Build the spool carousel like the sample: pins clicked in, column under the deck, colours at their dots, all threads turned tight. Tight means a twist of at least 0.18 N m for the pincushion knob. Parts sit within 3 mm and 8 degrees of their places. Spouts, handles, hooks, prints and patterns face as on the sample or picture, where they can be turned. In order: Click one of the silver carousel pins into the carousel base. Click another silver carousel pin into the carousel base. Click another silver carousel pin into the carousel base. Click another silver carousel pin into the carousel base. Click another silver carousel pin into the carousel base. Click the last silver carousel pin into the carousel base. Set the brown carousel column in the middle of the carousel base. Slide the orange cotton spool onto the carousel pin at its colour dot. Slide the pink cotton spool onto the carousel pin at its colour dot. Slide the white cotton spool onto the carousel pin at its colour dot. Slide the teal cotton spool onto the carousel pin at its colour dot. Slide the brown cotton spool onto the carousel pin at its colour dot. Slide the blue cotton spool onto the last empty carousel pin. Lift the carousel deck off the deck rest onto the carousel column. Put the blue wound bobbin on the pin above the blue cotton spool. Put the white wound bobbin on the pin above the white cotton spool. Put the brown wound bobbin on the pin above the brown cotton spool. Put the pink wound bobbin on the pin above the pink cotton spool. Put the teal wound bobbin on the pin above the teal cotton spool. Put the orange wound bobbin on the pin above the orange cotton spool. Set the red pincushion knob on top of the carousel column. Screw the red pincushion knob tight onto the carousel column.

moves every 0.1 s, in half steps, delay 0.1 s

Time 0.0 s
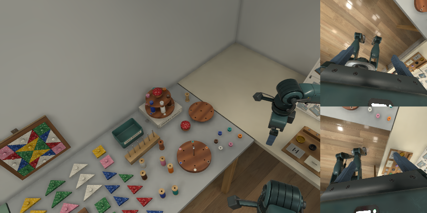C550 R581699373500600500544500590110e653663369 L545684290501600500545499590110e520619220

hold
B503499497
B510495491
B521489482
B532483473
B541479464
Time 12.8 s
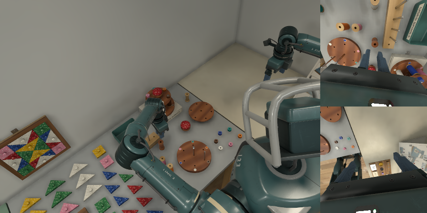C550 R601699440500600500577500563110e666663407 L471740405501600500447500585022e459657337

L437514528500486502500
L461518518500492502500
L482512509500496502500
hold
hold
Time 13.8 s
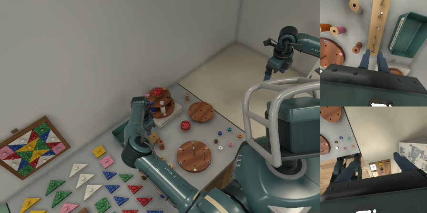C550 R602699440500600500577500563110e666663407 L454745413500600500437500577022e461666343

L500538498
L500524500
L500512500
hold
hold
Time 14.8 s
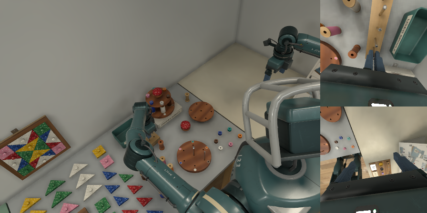C550 R601699440500600500577500563110e666663407 L454754413500600500437500577006e460673343

hold
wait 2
L500480500
L500460500
L500446500
L510442498
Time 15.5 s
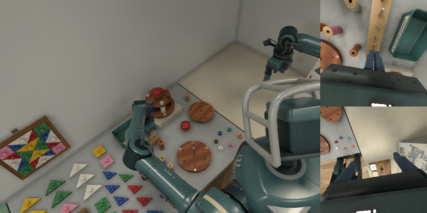C550 R601699440500600500577500563110e666663407 L454750413500600500437500577005e460670343

L539444490
L572452482
L594470474
L604486471
L608496470500500498500e515462500
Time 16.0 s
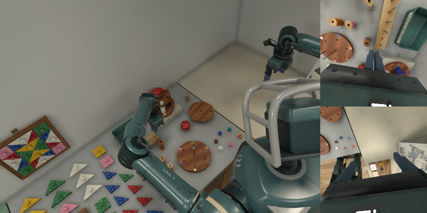C550 R602699440500600500577500563110e666663407 L467737410499600500437500577005e459659339

L609498472
L608500470
L608500470
L609504472502500500500
L607510473
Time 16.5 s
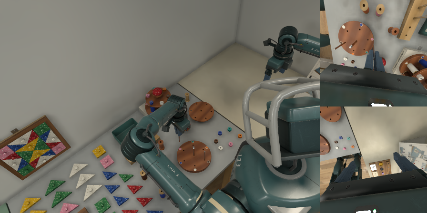C550 R601699440500600500577500563110e666663407 L496737401500600500437500577005e465651341

L600526472e543492532
L587540476500500498500e544502536
L556548486e533514531
L527542493
L508526498
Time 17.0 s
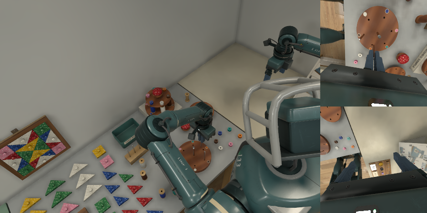C550 R602699440500600500577500563110e666663407 L519744395500600500437500577005e475650349

hold
hold
hold
L503506505
L506512509
L504516507
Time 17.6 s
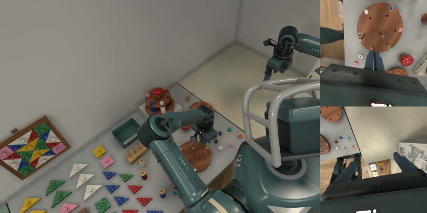C550 R601699440500600500577500563110e666663407 L521748395500600500436500577005e476652351

L501516504
L500520502
L502522500
L500524500
L500524500
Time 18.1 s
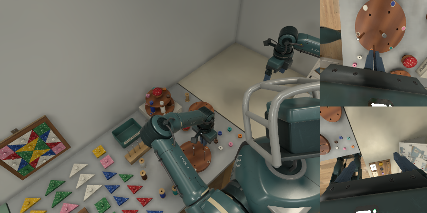C550 R602699440500600500577500563110e666663407 L521752396500600500436500577005e477655353

L500520500
L498516499
hold
hold
L498508499
L498502499500500500517
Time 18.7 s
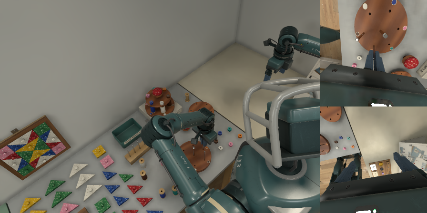C550 R602699440500600500577500563110e666663407 L522754396500600500437500577005e478656353

hold
hold
hold
L500496500
L500478502
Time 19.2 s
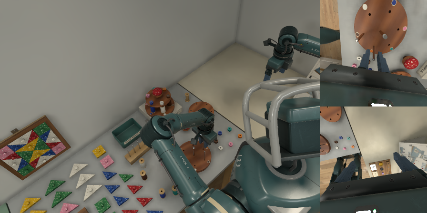C550 R602699440500600500577500563110e666663407 L521754396500600500437500577022e477656353

L499458502
L483440504
L462436506
L432454509498500500500
L410478513
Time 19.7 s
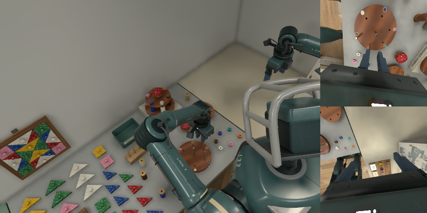C550 R602699440500600500577500563110e666663407 L518743397500600501437500577022e474650348

L397492516
L395498516e462510471
L397500516
L397500516
L398502514
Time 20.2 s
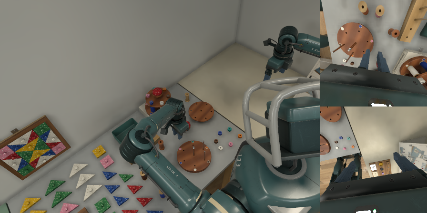C550 R602699440500600500577500563110e666663407 L489739402501600500437501577022e463652340

L396502514
L397502516499500502500
L397502516
L401506515
L406508514
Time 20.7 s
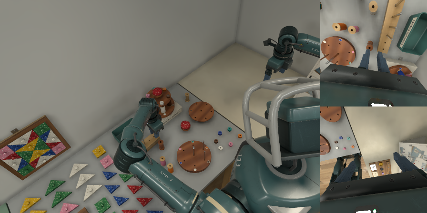C550 R602699440500600500577500563110e666663407 L462740406500600499437501577022e457659336

L431514511
L458518506
L483512504
L494504501
hold
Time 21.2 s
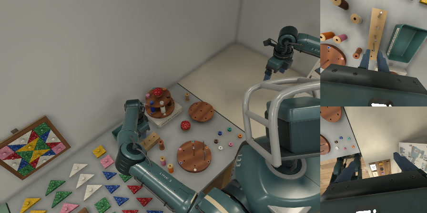C550 R601699440500600500577500563110e666663407 L448743408500600500437500578022e456666337

hold
L500512500
L500526500
L500540500
L500544500
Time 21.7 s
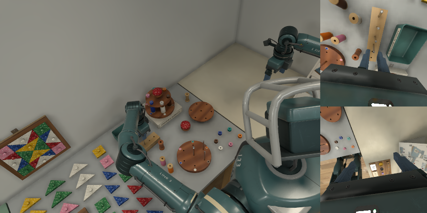C550 R602699440500600500577500563110e666663407 L448747408500600500437500577022e456668337

L500536498
L500524500
L500512500
hold
hold
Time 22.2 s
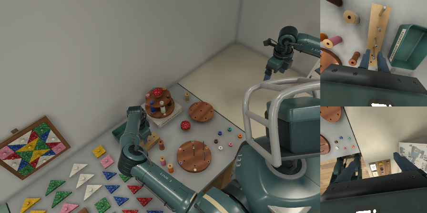C550 R601699440500600500577500563110e666663407 L448754408500600500437500577022e456672338

L500500500500500500478
hold
hold
hold
hold
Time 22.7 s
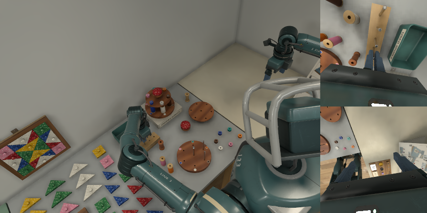C550 R601699440500600500577500563110e666663407 L448754408500600500437500577005e456672338

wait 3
L500482500
L500462500
L502448500e500466494
L509448494e499460490
L536458478
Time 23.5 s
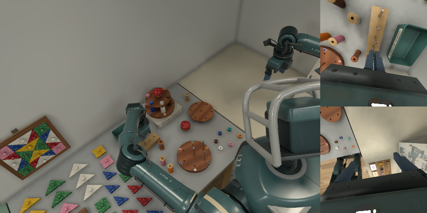C550 R601699440500600500577500563110e666663407 L448749408500600500437500577005e456668337

L567472462
L587486453
L590494450
L592498450
L594500447500500498500e507462486
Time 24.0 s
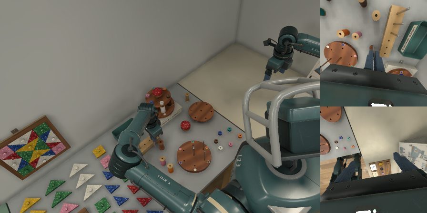C550 R602699440500600500577500563110e666663407 L465740398499600500437500577005e454657330

L594500447
L594500449
L594500449
L592504450
L589512451502500500500
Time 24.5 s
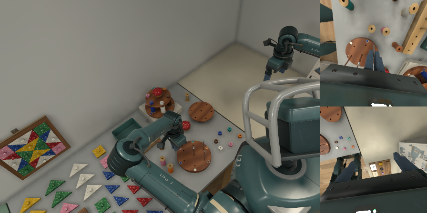C550 R601699440500600500577500563110e666663407 L490740384500600500437500577005e457648329

L581524455e530486529
L558530469500500498500e524496529
L531530484e514508523
L513520493
L503508497
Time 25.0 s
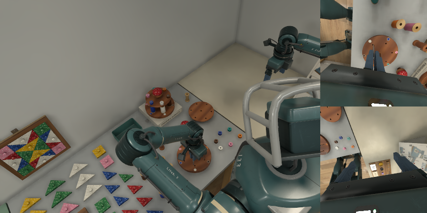C550 R602699440500600500577500563110e666663407 L508746374500600500437500577005e463646335

hold
hold
L501508506
L502514510
L502516508
